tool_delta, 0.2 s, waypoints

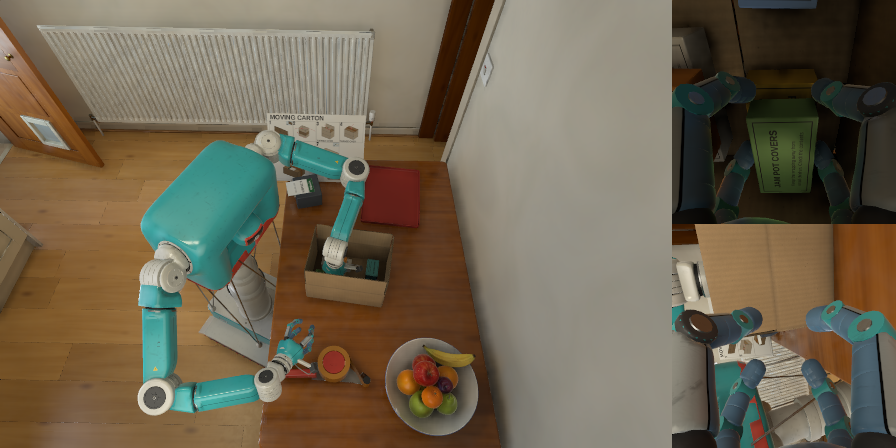R -86 1219 411, 42 34 84, -74 67 9, 44, tips 0 -29 124, 29 0 123, 0 28 123, -29 0 124. L 7 1313 639, -1 100 0, 56 1 -83, 57, tips 0 34 123, 34 0 123, 0 -37 124, -37 0 124. Base. Camera 2129, 1 83 56, 100 -1 0

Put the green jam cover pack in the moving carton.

R500500500500500500499t500500500i500500500m500500501r500500500 L500501513500500500494t500508500i508500500m500509497r509500497
